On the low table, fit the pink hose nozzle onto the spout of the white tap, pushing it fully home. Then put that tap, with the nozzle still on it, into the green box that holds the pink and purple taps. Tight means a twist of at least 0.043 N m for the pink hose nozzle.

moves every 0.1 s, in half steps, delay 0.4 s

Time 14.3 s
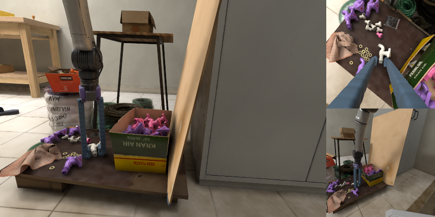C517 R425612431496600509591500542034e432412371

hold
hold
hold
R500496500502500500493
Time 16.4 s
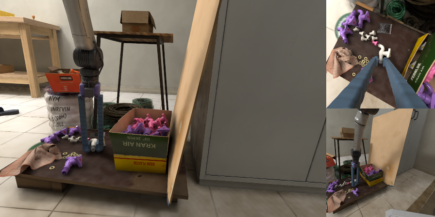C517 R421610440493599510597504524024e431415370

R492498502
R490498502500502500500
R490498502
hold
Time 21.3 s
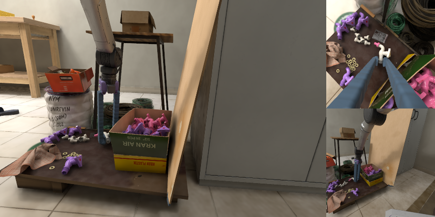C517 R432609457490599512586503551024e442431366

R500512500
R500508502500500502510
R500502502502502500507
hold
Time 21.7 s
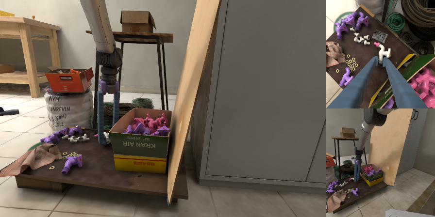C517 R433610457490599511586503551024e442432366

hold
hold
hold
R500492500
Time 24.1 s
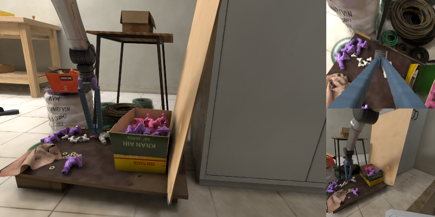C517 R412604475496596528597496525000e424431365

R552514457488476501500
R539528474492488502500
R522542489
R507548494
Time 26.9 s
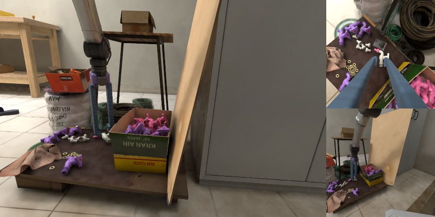C517 R426600465495598519584493554034e434419369

R502502500
hold
hold
hold
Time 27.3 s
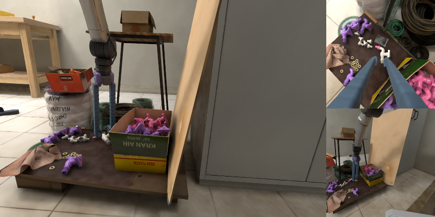C517 R429600459492599513585500553034e438418370

R469498499502502500481
R437498503503504497466
R422498525509512496500
R427500548516520498500
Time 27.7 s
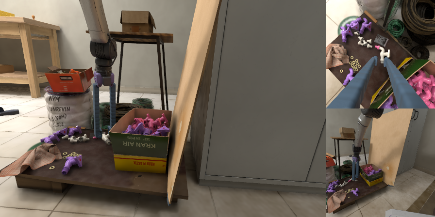C517 R429600459492599513585500553034e438419369

R439504555518520500500
R457508553517516502500
R477510542513510503500
R491510531509504502500
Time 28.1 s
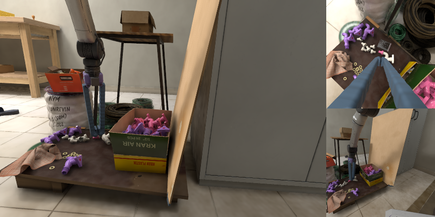C517 R416601463495598518588496547000e430419369

R496508519
R498504511
hold
hold
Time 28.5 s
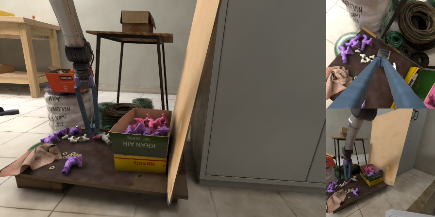C517 R409603473497596527593493537000e422426366

hold
R502506501
R504514499502502501500
R504514493
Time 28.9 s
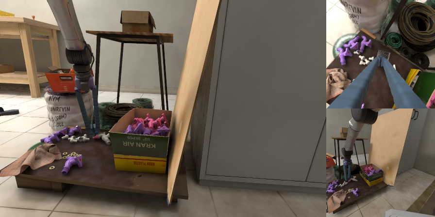C517 R408604475497596529593492537000e422431365

R507506484500500500500
R512508471496500499500
R517512457
R519516450
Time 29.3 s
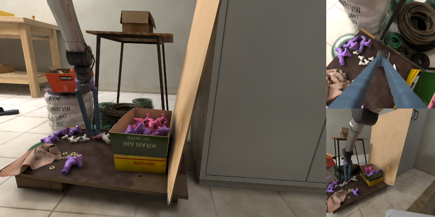C517 R409606475496595530593492536000e423433364

R521514448496500501500
R521516448494502499500
R518514453
R514514462494500499500
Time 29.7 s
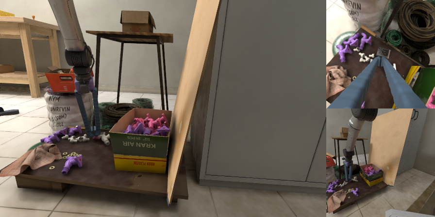C517 R410606471497596529593492536000e423427366

R512510473
R509490486
R501472498496502501500
R492470518494510501500
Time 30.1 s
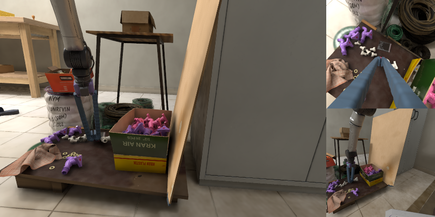C517 R414607461497596528593492536000e424419368

R488488527493518504500
R487498532493520504500
R488496527493520504500
R490496519497512503500
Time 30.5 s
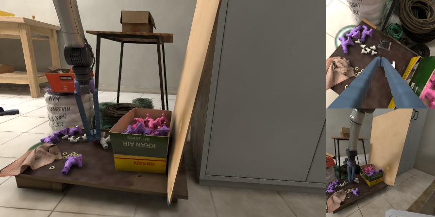C517 R415604459497596527594493535000e424415370

R496498509500506502500
R499496504
hold
hold
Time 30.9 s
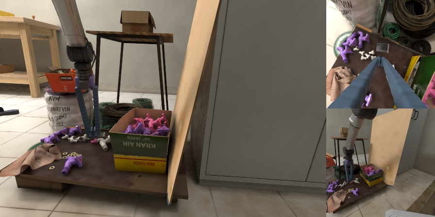C517 R412604465498598520598498521000e423424367

hold
R500506490500494500500
R497516480500490498500
R499512480
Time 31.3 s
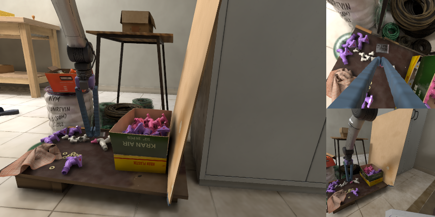C517 R412604466498598521598498520000e423427366

R501506479500498500500
R505508468
R509510453
R513514443
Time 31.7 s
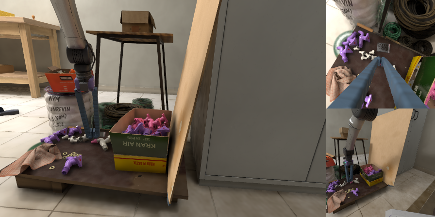C517 R411606464498598521597497524000e423426366

R514512447
R514514447
R513512450
R511512460
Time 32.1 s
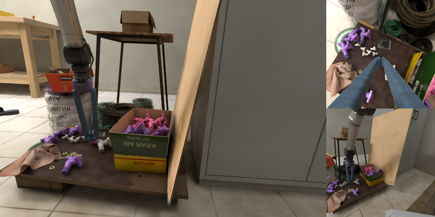C517 R412606458498597522597497524000e423419368

R510510471
R507492486
R504474501
R493474530499512502500
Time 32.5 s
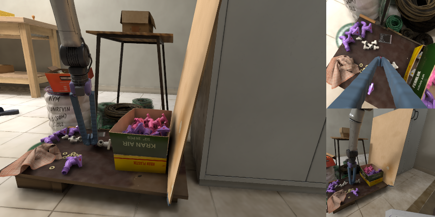C517 R415607448497597523597497525000e423412370

R485488551497522505500
R488500538497518505500
R494496518500508502500
hold
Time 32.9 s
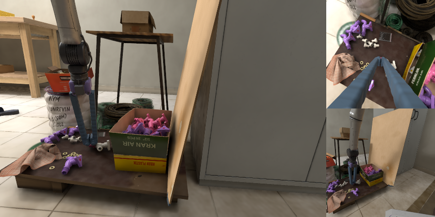C517 R415604447497598522597497524000e424408371

hold
hold
R513478478498496499500
R526464453491492498516
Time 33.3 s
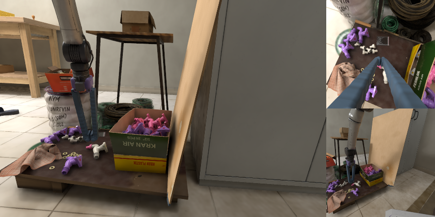C517 R413604454497598520599500513000e423413370

R536460434485484495500
R544474418476476493524
R548482408474476494500
R546494409476480495504
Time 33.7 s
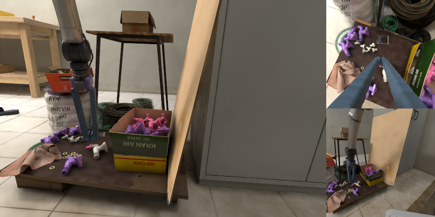C517 R415602450498598520599499515000e423410370

R540518427485488497500
R533538447
R518550471
R505548495
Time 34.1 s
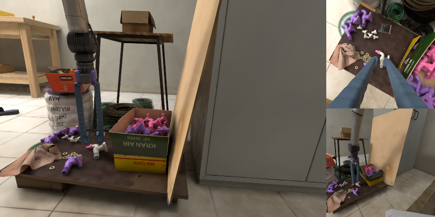C517 R424597433499600505595499530033e428400372

R500544502
R499532504
R500514502
hold
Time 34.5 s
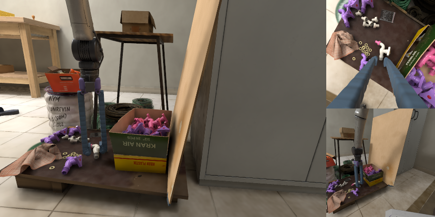C517 R429606424499600501594500534034e432404372

R500496500
R500496500500500500491
hold
hold
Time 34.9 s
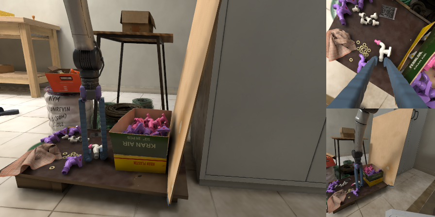C517 R429612424500600500594500533034e432413370

hold
R500498498500500500491
hold
hold
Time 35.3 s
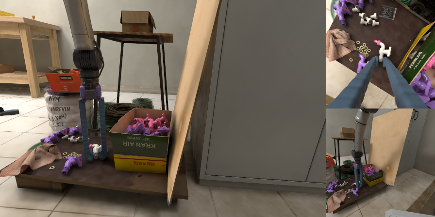C517 R429612424500600500594500533025e432413371

R500496500
hold
R500496500500500500490
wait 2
R501488522502488500500
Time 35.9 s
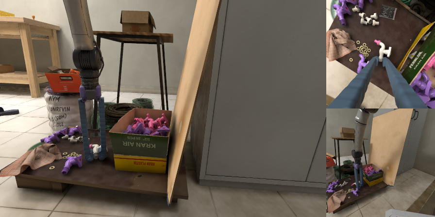C517 R429612424500600500594500533022e432413371

R504482542500474500500
R503484549498464500500
R503492547500458500500
R503498540504460501500
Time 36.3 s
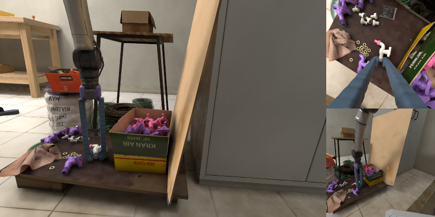C517 R429612424500600500594500533022e432413371

R504502536504466501500
R503508532504476501500
R502512526502488500510
R501506514502496500500
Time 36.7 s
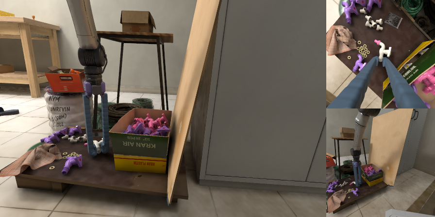C517 R429610433500600498583501556022e433418369

hold
hold
hold
hold
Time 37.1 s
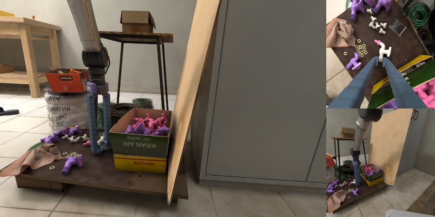C517 R430611440500600499571501570023e433427367

R500492500
R500466500
R492442500502500500500
R457442500504506501500
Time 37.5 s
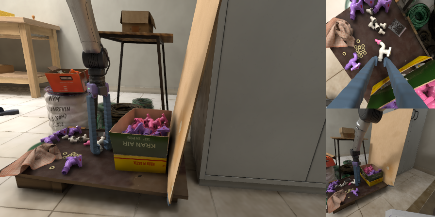C517 R430612441500600500571500570032e433428367

R422466502507516503484
R408482520513526503500
R415490541518534506473
R429496546521532509500
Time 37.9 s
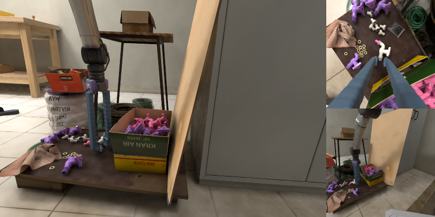C517 R430606441500600502571499570032e433418369

R443500546519524510500
R467506543512514507500
R485512534
R494508520502502501500
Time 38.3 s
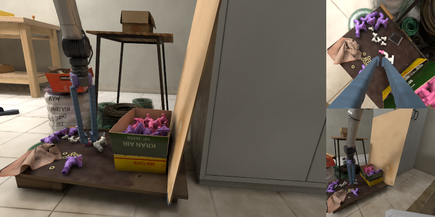C517 R412602445499599511583494556000e421409370

R496502511504500501500
hold
hold
hold
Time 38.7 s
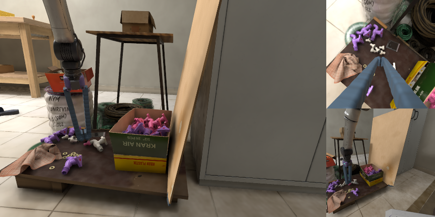C517 R404603454497598519589494545000e418414369

hold
R501506504499506502500
R502516508499512502500
R504514499499510502500
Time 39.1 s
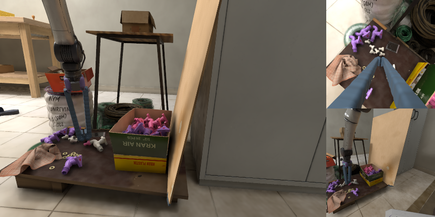C517 R404604456497598521589493545000e417415368

R504506491
R511506475
R516508461
R522510452
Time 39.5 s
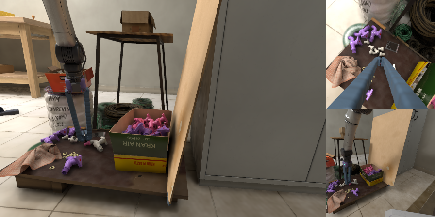C517 R404606456497598520591494541000e418418368

R523510449
R521510450
R520510452
R518510463
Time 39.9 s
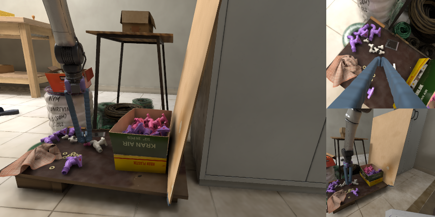C517 R406606452497598521592495540000e418415369

R512506474
R506486490
R500466502498502499500
R489468523499514502500
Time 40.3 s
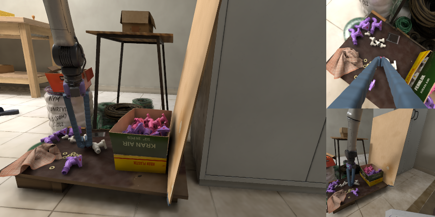C517 R410607443496598522592494540000e420409370

R479490534497526505500
R484498528497522505500
R493496514
hold
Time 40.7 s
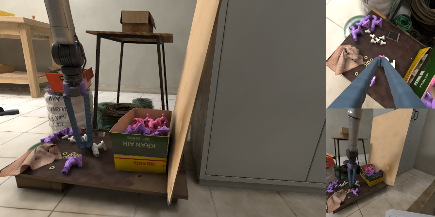C517 R411605440497598521592494539000e421405371

hold
hold
R498494509502506501500
R498496517502510501500
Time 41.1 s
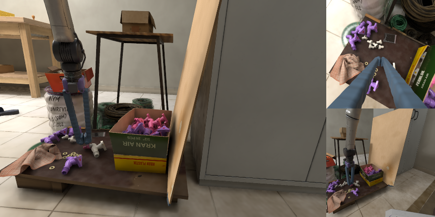C517 R408604445497598520596498526000e419408370

R497508513500508502500
R499518504
R501512498
R504508489
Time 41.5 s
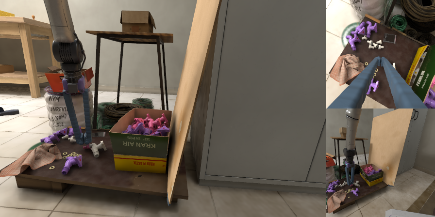C517 R408604446497598521597498525000e419408370

R503510479
R506512472
R507514470
R508512471
